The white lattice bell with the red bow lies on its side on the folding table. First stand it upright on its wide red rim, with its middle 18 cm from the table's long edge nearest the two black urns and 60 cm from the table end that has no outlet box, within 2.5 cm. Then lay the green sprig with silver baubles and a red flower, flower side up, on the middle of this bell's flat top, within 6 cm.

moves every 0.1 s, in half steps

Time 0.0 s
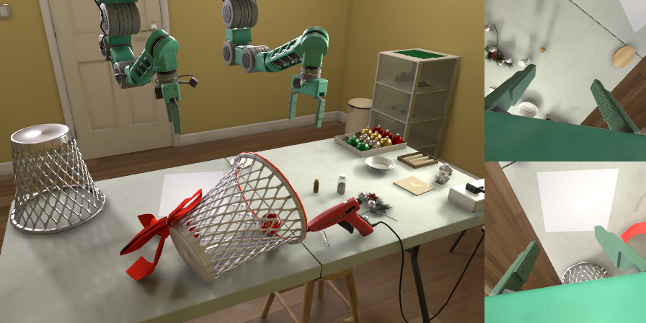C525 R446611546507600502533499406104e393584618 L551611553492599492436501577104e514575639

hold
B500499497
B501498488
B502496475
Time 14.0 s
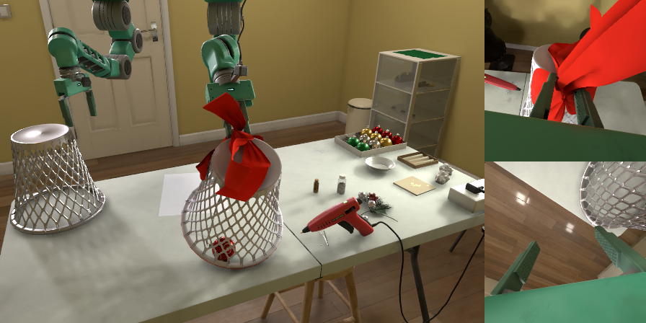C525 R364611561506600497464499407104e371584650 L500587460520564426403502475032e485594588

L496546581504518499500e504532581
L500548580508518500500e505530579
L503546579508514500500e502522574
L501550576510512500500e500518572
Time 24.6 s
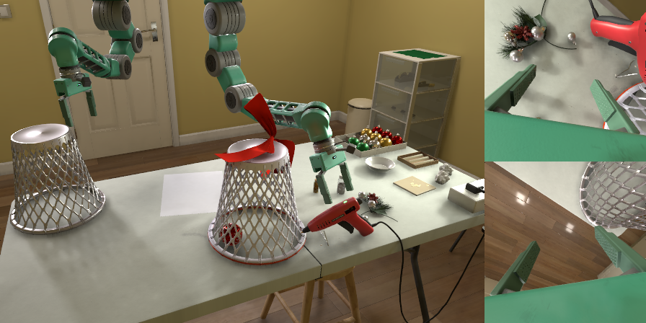C525 R364611561506600497464499407104e371584650 L574655507530590467425500434103e499604603

L432542484500538502500
L435542487500534502500
L443538491500522500500
L449530490
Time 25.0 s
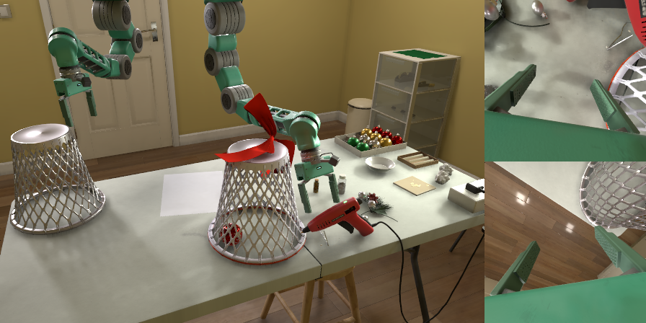C525 R364611561506600497464499407104e371584650 L562663504523590462414500450103e495606607

L456518488
L461508483
L466500480
L466500480
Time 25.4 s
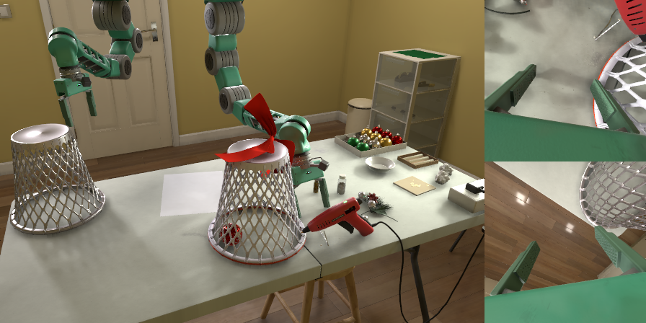C525 R364611561506600497464499407104e371584650 L554664501523590462414500449102e493607608

L466500480
L464502479
L464500479
L466500480
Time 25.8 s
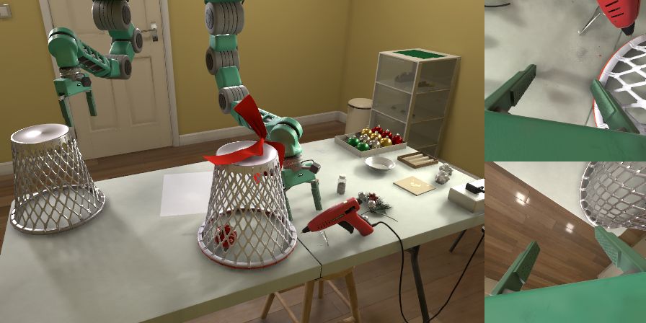C525 R364611561506600497464499407104e371584650 L547664497523590462414500450102e492607607

L468500480
L470500481
L471500483
L478500487
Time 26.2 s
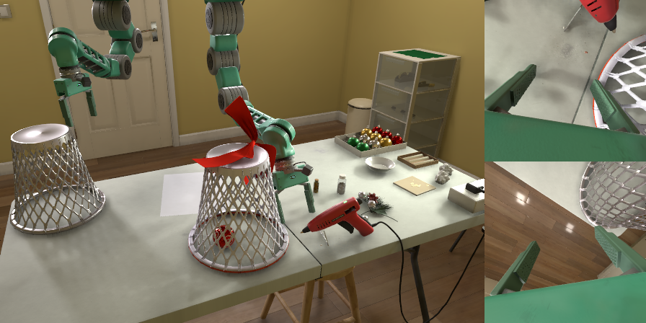C525 R364611561506600497464499407104e371584650 L541664494523590462414500450103e491606606

L487500493
hold
hold
hold
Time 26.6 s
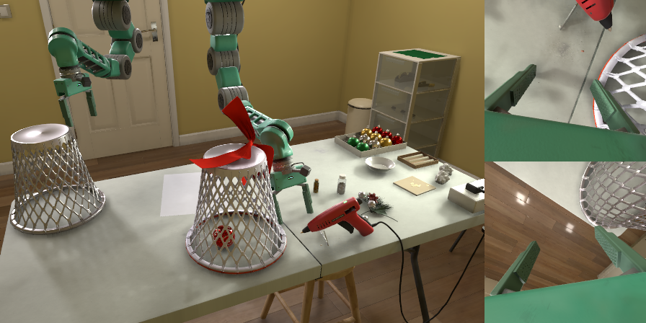C525 R364611561506600497464499407104e371584650 L540664493523590462414500449103e491606605

hold
hold
hold
hold
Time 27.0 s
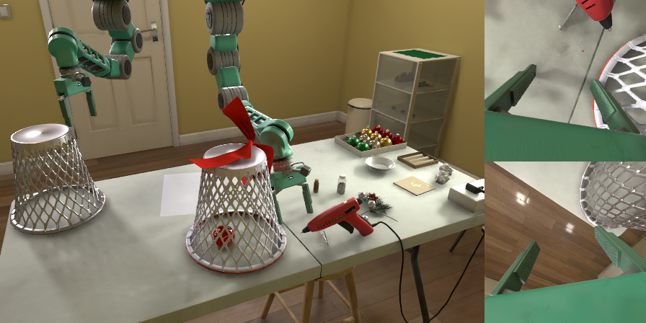C525 R364611561506600497464499407104e371584650 L540664493522590462414500450103e491606605

hold
hold
hold
hold
hold
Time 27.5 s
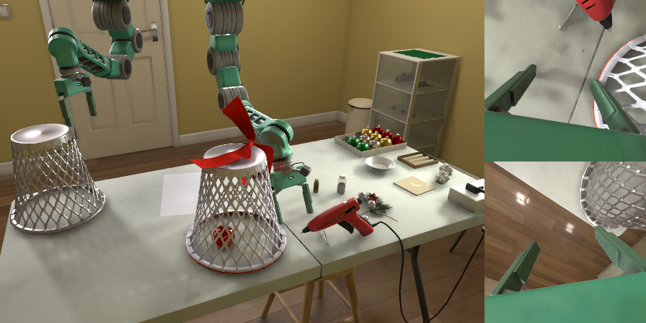C525 R364611561506600497464499407104e371584650 L540664493522590462414500450103e491606605

L519486508
L541472518500498500500
L568458528500492500500
L581454533500486500500
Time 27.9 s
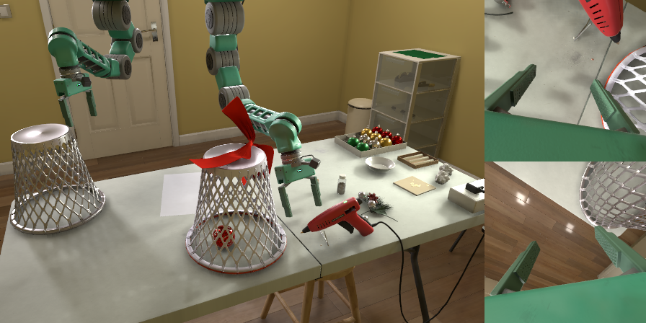C525 R364611561506600497464499407104e371584650 L549659497524590463415500447103e492606606

Re500502500 L589450533500476500500e518484492
L593454532498468500500
L597460532498464498500
L598468537500462498500
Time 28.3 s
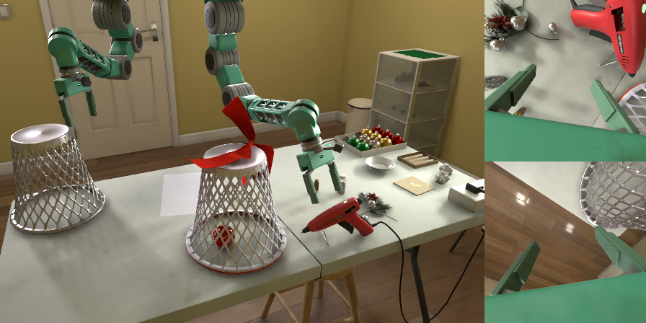C525 R364611561506600497464499407104e371584650 L567650503531589467428500431103e496603604

L598474537500462498500
L600482537498462498500
L596490538498464498500
L590496539498466498500
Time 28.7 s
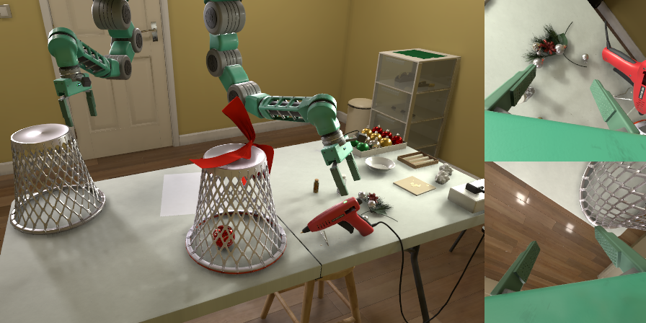C525 R364611561506600497464499407104e371584650 L587647511539589476448500415103e502601600

L576502534498470498500
L561506528500476498500
L537506519500486500500
L515500506500494500500
